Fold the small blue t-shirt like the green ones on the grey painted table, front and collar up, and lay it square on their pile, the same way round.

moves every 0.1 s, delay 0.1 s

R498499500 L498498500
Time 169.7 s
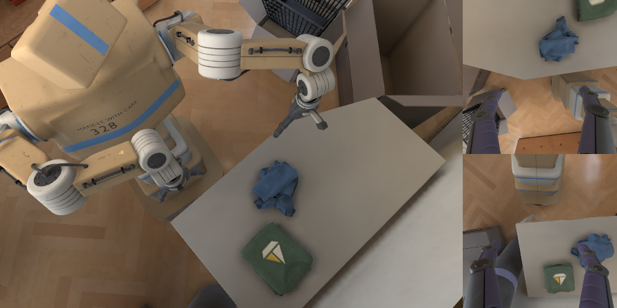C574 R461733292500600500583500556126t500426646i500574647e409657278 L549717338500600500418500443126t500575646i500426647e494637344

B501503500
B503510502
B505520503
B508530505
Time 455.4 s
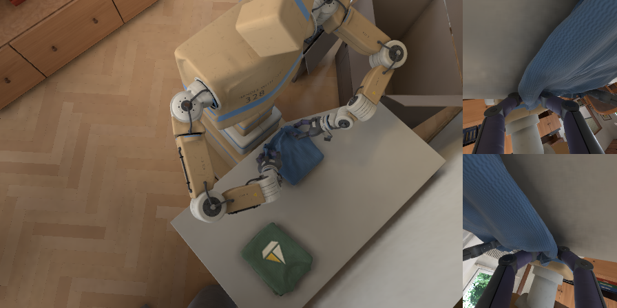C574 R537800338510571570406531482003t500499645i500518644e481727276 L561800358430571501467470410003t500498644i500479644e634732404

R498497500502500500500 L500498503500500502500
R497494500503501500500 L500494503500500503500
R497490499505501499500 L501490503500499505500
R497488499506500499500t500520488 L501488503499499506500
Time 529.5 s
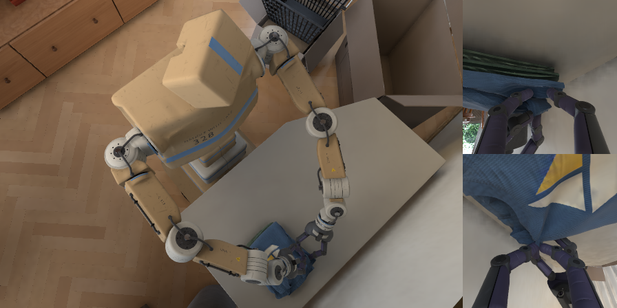C574 R559779238558580516473500596000t500491644i500507644e468708251 L565787240471571436592501460022t500519646i500481647e571719340

R500500503 L505495512
R500501503500500501500 L505495511
R500501503500500502500 L506495511
R500501504499500502500 L506494511
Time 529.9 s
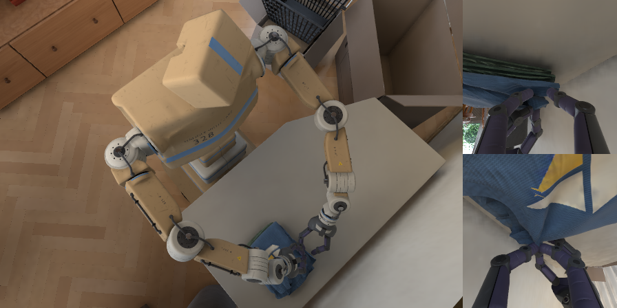C574 R560780239558580516473500596000t500491644i500507644e469708252 L568786244472571435592500460022t500519646i500481647e577718344

R501501504499500502500 L505494510
R500502503499500502500 L505495510
R500502503499500502500 L506495510
R500503503499500502500 L505494510
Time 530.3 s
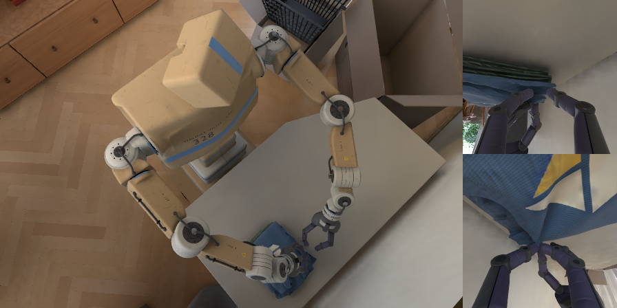C574 R561782239555582515473500596000t500491644i500507644e472709255 L571784248472571435592500460022t500519646i500481647e581717348

R499503502499500502500 L504494510
R499504502499501502500 L504494510
R498504502499501502500 L504494510
R498503502500500502500 L504494508
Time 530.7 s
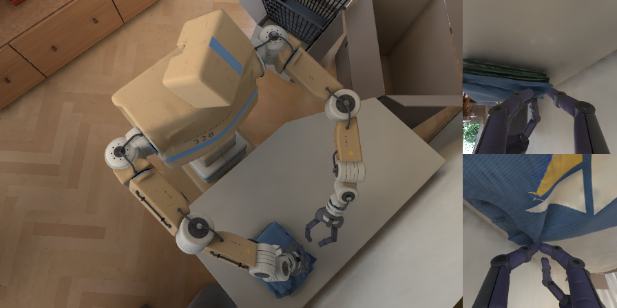C574 R561784240553584514473500596000t500491644i500507644e475710257 L573782251472571435592500460022t500519646i500481647e585715352

R498502502 L502495506
hold
L499498502
hold
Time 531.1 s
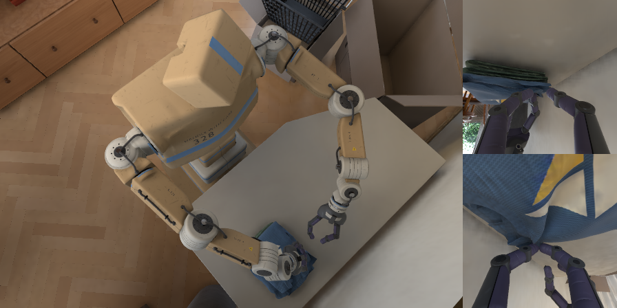C574 R561785240551585514473500596000t500491644i500507644e476711259 L574781253472571435592500460022t500519646i500481647e586714353

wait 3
L499499500
R497498501 L499499499
hold
hold
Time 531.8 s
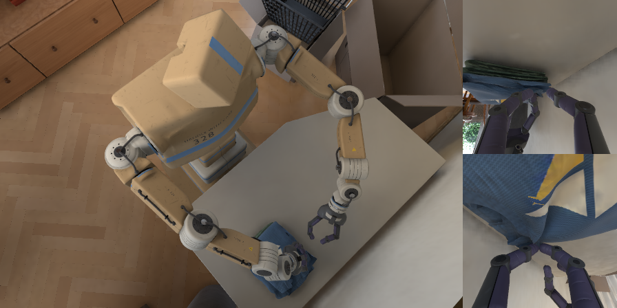C574 R561785240551585514473500596000t500491644i500507644e476711259 L574781252471571435592500460022t500519646i500481647e585715352

hold
R497499502
hold
hold
hold
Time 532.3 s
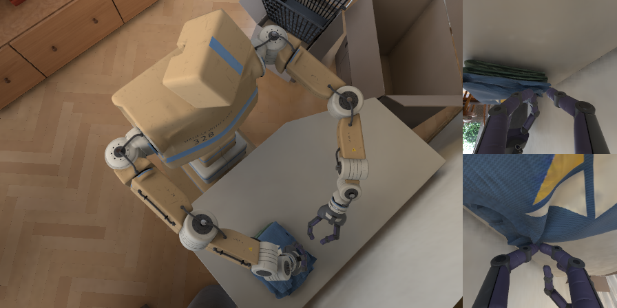C574 R561785240551585514473500596000t500491644i500507644e476711259 L574781252471571435592500460022t500519646i500481647e585715352

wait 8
R497501501499499500500
R497503501499497500500
R497505501500496500500
R497505500500497500500
hold
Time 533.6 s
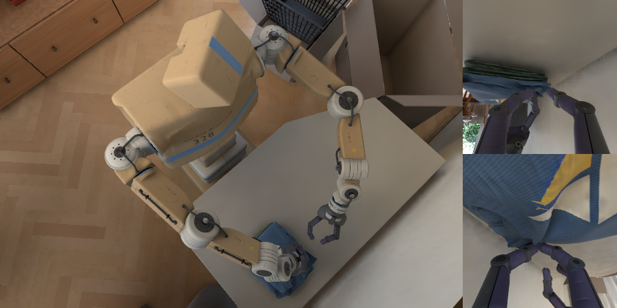C574 R561787239551585516469500595000t500491644i500507644e478713261 L574781252471571435592500460022t500519646i500481647e585715352

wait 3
Rt500517492i500477488
Rt500514494i500482491
Rt500512494i500483492
Rt500509496i500488495
Rt500500499i500499499
Rt500493501i500508502
R497498501500499500500t500492501i500510502
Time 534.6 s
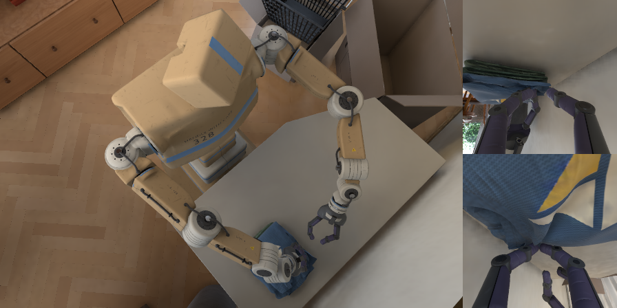C574 R561788239550585516469500595001t500490645i500507644e478713261 L574781252471571435592500460022t500519646i500481647e585715352

Rt500492502i500510503
Rt500492501i500508501
Rt500494501i500504501
Rt500495500i500502500
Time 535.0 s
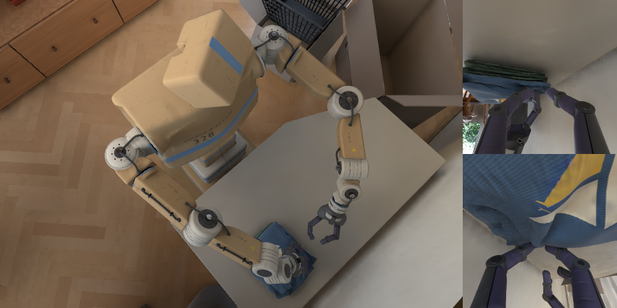C574 R561787239550585517468500595019t500481646i500517647e479714262 L574781252471571435592500460022t500519646i500481647e585715352

hold
Rt500496500i500503500
hold
Rt500494500i500506500
hold
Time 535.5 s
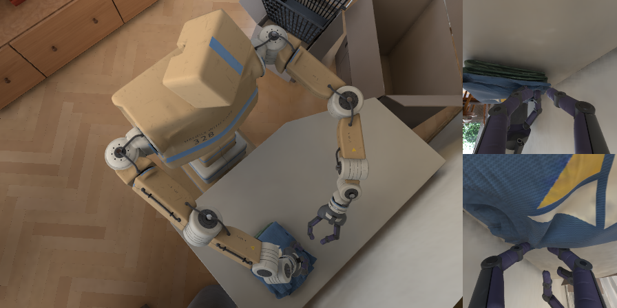C574 R561787239550585517468500595030t500475646i500521647e479714262 L574781252471571435592500460022t500519646i500481647e585715352

Ri500503500
Rt500501500
Rt500501500i500499500
Rt500504499i500494498
Rt500507498i500489497
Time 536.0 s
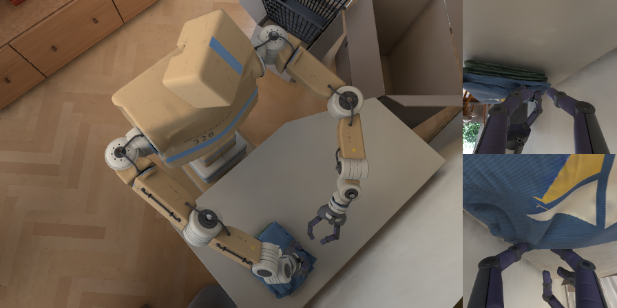C574 R561787239550585517468500595034t500473646i500523646e479714262 L574781252471571435592500460022t500519646i500481647e585715352

Rt500505499i500492498
Ri500496500
Ri500500501
hold
Rt500500501i500501501
Ri500501501
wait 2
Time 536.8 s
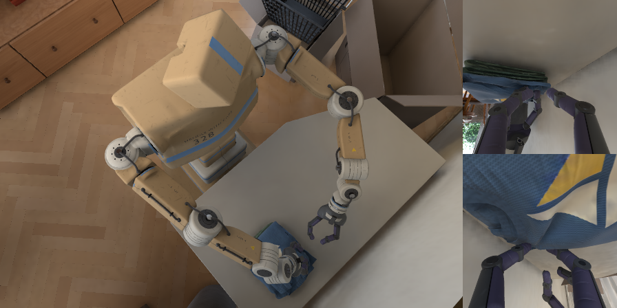C574 R561787239550585517468500595024t500477646i500518646e479714262 L574781252471571435592500460022t500519646i500481647e585715352

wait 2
R497498502500501500500
R499498502501502500500
R501499502501503499500
R502499502501503499500
R501499501500502499500
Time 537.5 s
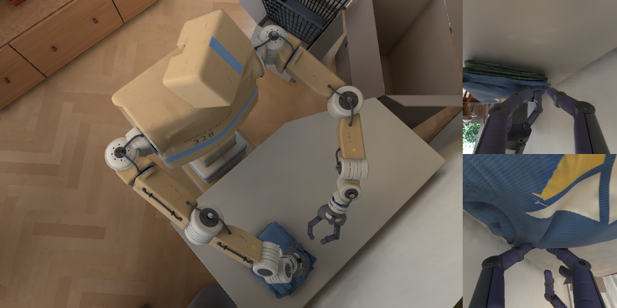C574 R563788239551584516471499596024t500478646i500518646e480715263 L574781252471571435592500460022t500519646i500481647e585715352

R502498502
R502497502
R500497502
hold
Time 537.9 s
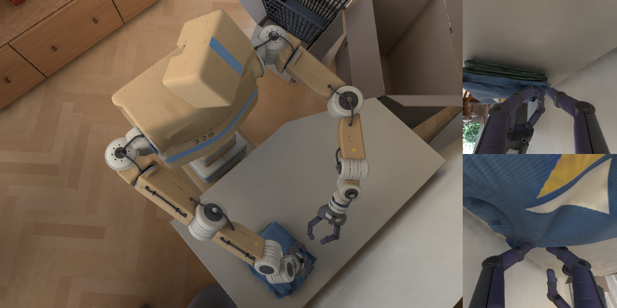C574 R564787238552584516472500596023t500478646i500518646e482717266 L574781252471571435592500460022t500519646i500481647e585715352

Rt500497500i500507500
R497498503
hold
hold
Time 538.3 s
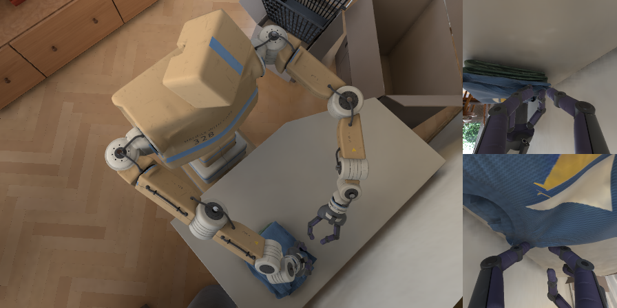C574 R565787238552584515472500596032t500475646i500524646e482717266 L574781252471571435592500460022t500519646i500481647e585715352

R496498502
hold
R496496502 L499497502t500502500i500498500
R496490502 L499494503501498499500
R496483502500501500500t500498500i500502500 L499489505502497499500t500506500i500494500
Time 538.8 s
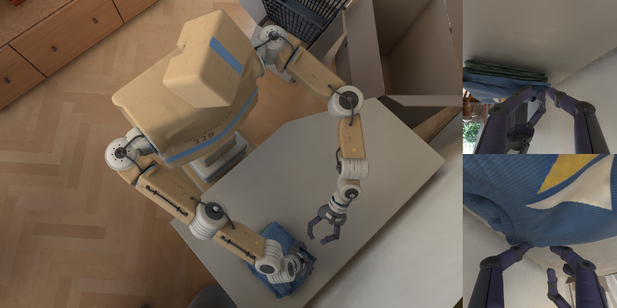C574 R565787238552584516472500596033t500475646i500525646e482717266 L575781253472571435592500460023t500520646i500481647e585715352

R495476502499502500500 L497484507504496499500e501485499
R492472501499504502500t500494500i500506500 L495481509506495498500t500508500i500491500e499479500
R485472500499506505500 L492480510508494498500t500506500
R479475499499507506500t500493500i500508500 L491481512509494498500t500507500i500492500
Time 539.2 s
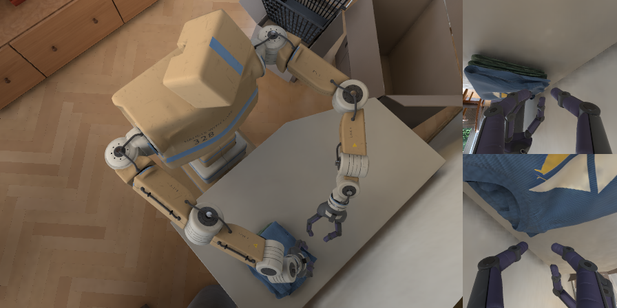C574 R563777238551585512476500597041t500471646i500528646e480709263 L574775255478576438594500466038t500528646i500473647e587709354

R475478498499507506500 L491482512509494497500t500505500i500494500
R474479497499506506500t500494500i500507500 L490482512508495497500t500507500i500492500
R473481497500506506500 L489483512507495498500
R473483497500506505500t500493500i500507500 L489485513507495499500t500508500i500492500
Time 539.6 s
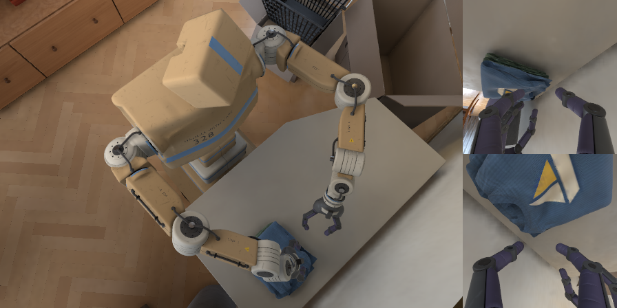C574 R553768236544590506487500599057t500463646i500536646e471697255 L570767261486584447597500475056t500536646i500464647e585698353

R472484497499506506500e485484491 L490486513508495499500
R472485496499507506500t500492500i500508500e487482495 L489487513508495499500t500508500i500492500
R472487496500508507500e490486497 L488488512508495499500
R471487497501509507500t500493500i500508500 L488488511507496499500t500507500i500492500
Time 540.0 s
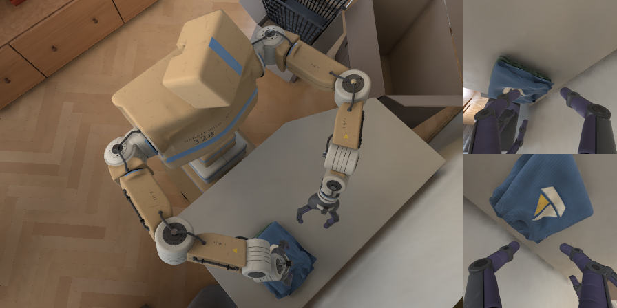C574 R541762234537593501497500600073t500455646i500544647e463689251 L566762266492589455599501483072t500545646i500456647e582692351

R471488498501508507500 L487490510507496499500
R471490498501507506500t500493500i500507500 L486491510507496499500t500507500i500493500
R470491497500507506500 L486491510507496499500
R470492498500507506500t500494500i500506500 L486492509507496500500t500506500i500493500
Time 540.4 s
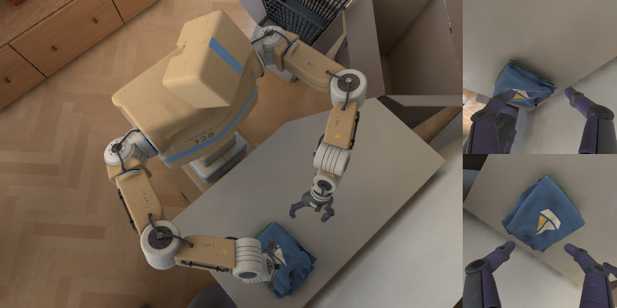C574 R529758233529596498509499600087t500447646i500551647e457685249 L561759270496593464599500489087t500552646i500449647e577688348

R470491498500507506500e488489498 L486493508506496500500t500504500
R471492498501507505500t500494500i500506500e487487499 L486493508506496500500t500506500i500494500
R471493497501507505500t500496500e487489499 L486493509506496499500e483488492
R473494498501506505500t500496500i500505500e489491499 L486494508505497499500t500504500i500496500e483486493
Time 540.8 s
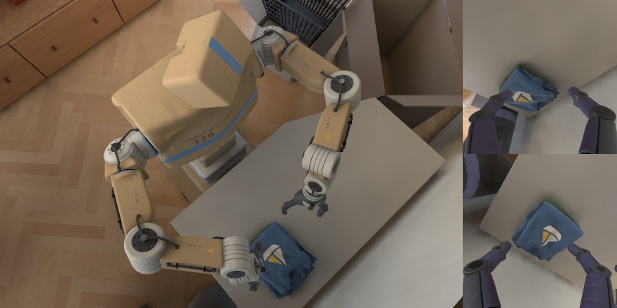C574 R517755232522598497519499598100t500441646i500557647e449680247 L556756274498596472600500495100t500559646i500442647e572684345

R477495499500505504500e492492500 L489495507504498500500
R485497500500503503500e496494501 L493497505503498500500
R493498501 L497499504
hold
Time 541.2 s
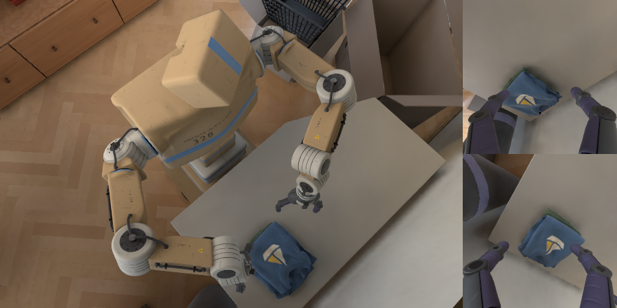C574 R510754231518598496524500597104t500439646i500560647e445677247 L552755275500597476600500498104t500561646i500440647e568681344

hold
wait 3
R501499501
R502499501 L501499502
hold
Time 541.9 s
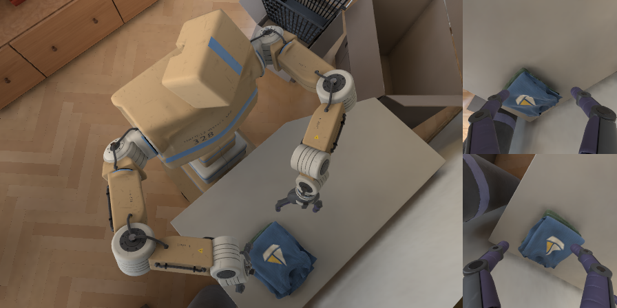C574 R510754231517598496524500597104t500439646i500560647e446677247 L552755276500597476600500498104t500561646i500440647e568681344

hold
hold
hold
hold
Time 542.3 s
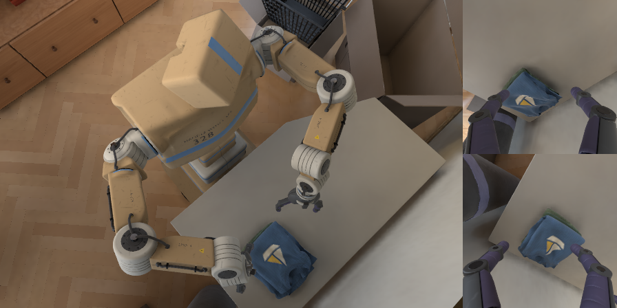C574 R511754231517598496524500597104t500439646i500560647e446677248 L553755276500597476600500498104t500561646i500440647e568681344

hold
hold
hold
hold
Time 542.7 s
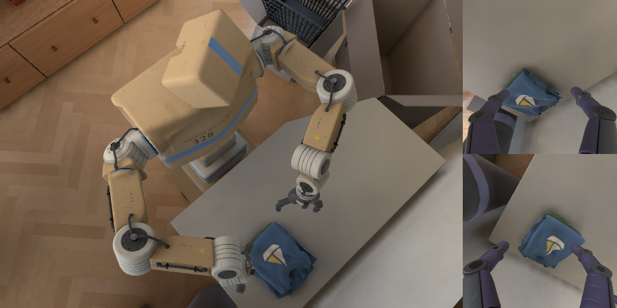C574 R511754231517598496524500597104t500439646i500560647e446677248 L553755276500597476600500498104t500561646i500440647e568681344

hold
hold
hold
hold
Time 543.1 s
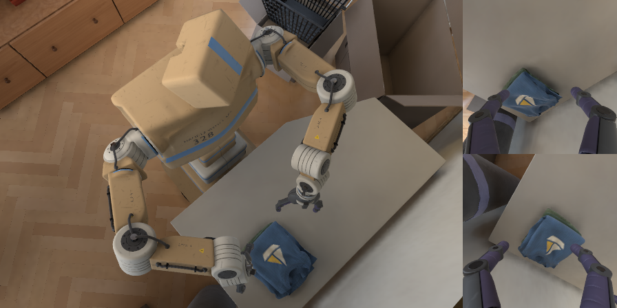C574 R511754231517598496524500597104t500439646i500560647e446677248 L553755276500597476600500498104t500561646i500440647e568681344

done
